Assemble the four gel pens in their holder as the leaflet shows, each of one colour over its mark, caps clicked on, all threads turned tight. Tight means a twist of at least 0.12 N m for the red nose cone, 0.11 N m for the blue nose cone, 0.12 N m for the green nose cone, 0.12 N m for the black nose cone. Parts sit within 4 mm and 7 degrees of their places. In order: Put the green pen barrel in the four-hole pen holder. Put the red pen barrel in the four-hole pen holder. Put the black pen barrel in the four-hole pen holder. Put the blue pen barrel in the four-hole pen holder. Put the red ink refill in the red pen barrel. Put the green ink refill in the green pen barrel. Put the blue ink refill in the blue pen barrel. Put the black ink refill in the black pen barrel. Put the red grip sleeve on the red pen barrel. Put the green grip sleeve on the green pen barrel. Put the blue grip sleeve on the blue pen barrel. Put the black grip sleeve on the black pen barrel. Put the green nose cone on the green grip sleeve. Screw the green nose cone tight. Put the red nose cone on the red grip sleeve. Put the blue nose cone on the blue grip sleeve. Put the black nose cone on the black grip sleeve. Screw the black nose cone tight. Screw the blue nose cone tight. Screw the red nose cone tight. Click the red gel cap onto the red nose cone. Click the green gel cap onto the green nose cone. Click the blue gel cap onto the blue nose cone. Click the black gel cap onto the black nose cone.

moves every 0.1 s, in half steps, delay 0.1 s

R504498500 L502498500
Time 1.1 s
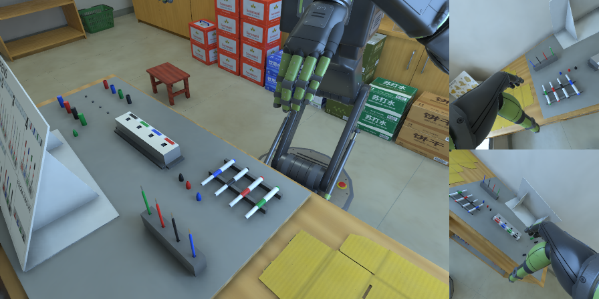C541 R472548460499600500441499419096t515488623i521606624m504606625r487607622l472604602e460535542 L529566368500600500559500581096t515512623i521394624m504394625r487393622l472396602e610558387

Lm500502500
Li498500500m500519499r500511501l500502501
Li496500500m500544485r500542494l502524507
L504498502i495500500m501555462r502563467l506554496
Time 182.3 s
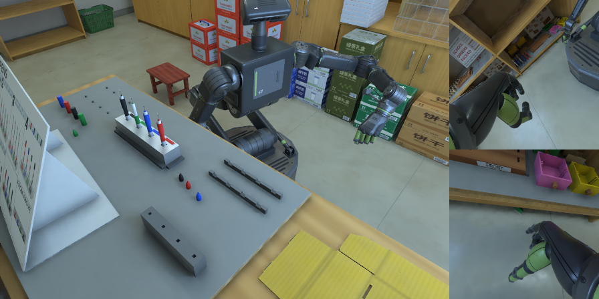C541 R459828481535592484410528467071t515488623i515605624m506543574r490540565l479539559e458716541 L636701485500600500580501560009t517470606i518436608m506457574r490460566l478461560e659660572

R489496481479548480500e527508510
R487496481477548480500
R487494481479548480500
R485494483480548478500
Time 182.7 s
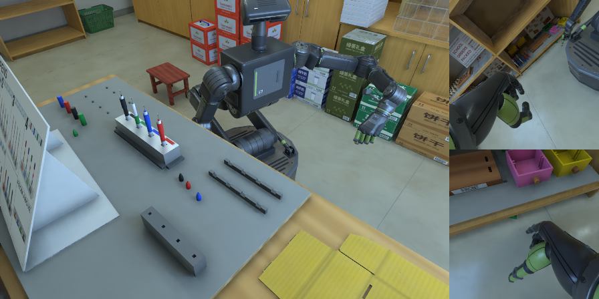C541 R457827476537583458408538494071t515488623i515605624m506543574r490540565l479539559e465718544 L636701485500600500580501560009t517470606i518436608m506457574r490460566l478461560e659660572

R483494483478548478500
R481494484479548480500
R483494485479548480500e529508494
R481494486479544480500e517506493
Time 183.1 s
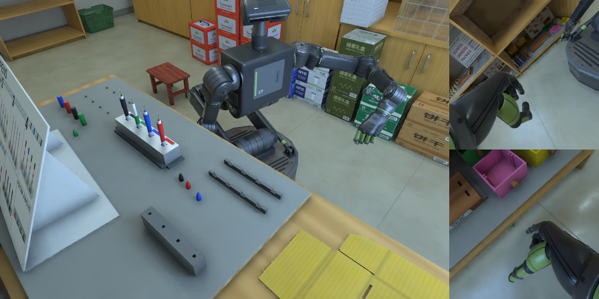C541 R453825472530568433418554518071t515488623i515605624m506543574r490540565l479539559e472720544 L636701485500600500580501560009t517470606i518436608m506457574r490460566l478461560e659660572

R481494488479540482500e521506492
R483496491481538482500
R483498491481536482500
R481496490479536482500
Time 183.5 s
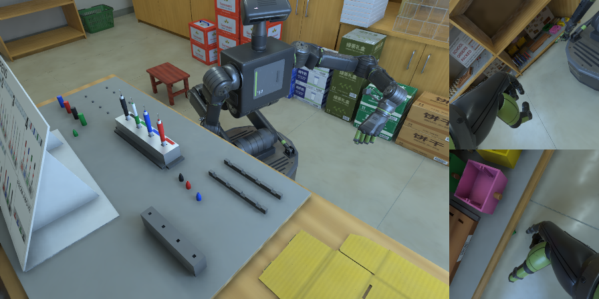C541 R448823469516553417434568531071t515488623i515605624m506543574r490540565l479539559e477721542 L636701485500600500580501560009t517470606i518436608m506457574r490460566l478461560e659660572

R483496493479536482500
R481498492479538482500
R481498492481534482500
R488498497489522489500
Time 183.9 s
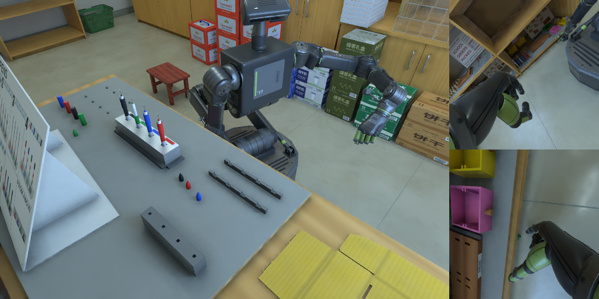C541 R444822467498538408453581534071t515488623i515605624m506543574r490540565l479539559e482723538 L636701485500600500580501560009t517470606i518436608m506457574r490460566l478461560e659660572

hold
hold
hold
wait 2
R502500498
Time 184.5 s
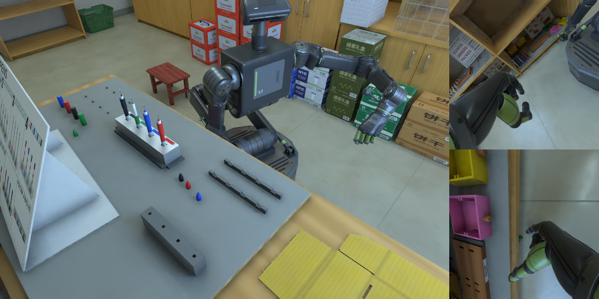C541 R442822467493535407458584535071t515488623i515605624m506543574r490540565l479539559e483723537 L636701485500600500580501560009t518470606i518436608m506457574r490460566l478461560e659660572

R502502498
hold
hold
hold
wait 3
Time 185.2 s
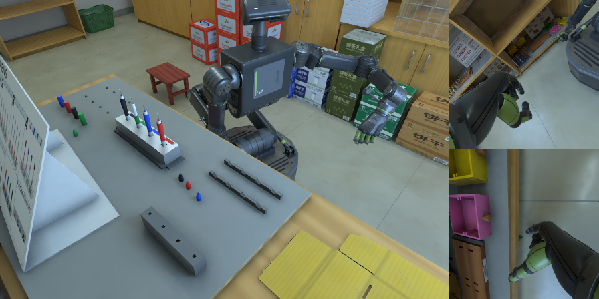C541 R443822466493535407458584535071t515488623i515605624m506543574r490540565l479539559e483723537 L636701485500600500580501560009t517470606i518436608m506457574r490460566l478461560e659660572

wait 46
R498502498500500502500
R498502496498500504500
R496504494496500504500
R496504496496500504500
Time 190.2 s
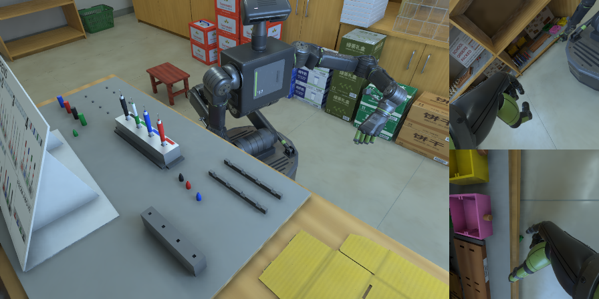C541 R442822466493534406457584533071t515488623i515605624m506543574r490540565l479539559e484723535 L636701485500600500580501560009t517470606i518436608m506457574r490460566l478461560e659660572

R494504494494500504500
R496504496496500506500
R496504494496500506500e498502478
R496504494496500504500e492502479
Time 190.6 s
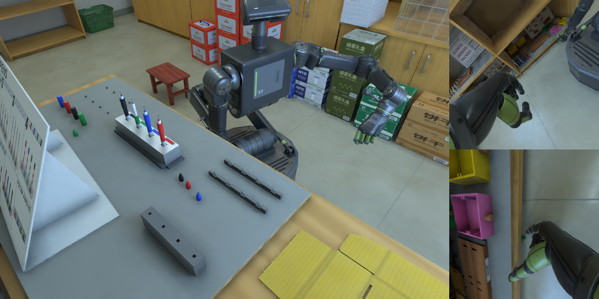C541 R441823465492530405454583530071t515488623i515605624m506543574r490540565l479539559e485724530 L636701485500600500580501560009t518470606i518436608m506457574r490460566l478461560e659660572

Re493502485
hold
R500500500500502502500
hold
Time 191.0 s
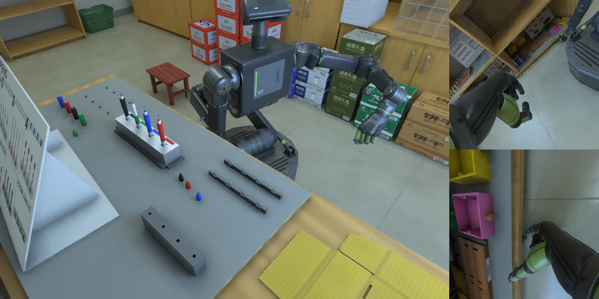C541 R441824464492528404453583529071t515488623i515605624m506543574r490540565l479539559e484724527 L636701485500600500580501560009t517470606i518436608m506457574r490460566l478461560e659660572

R500500500500500500500
hold
hold
hold
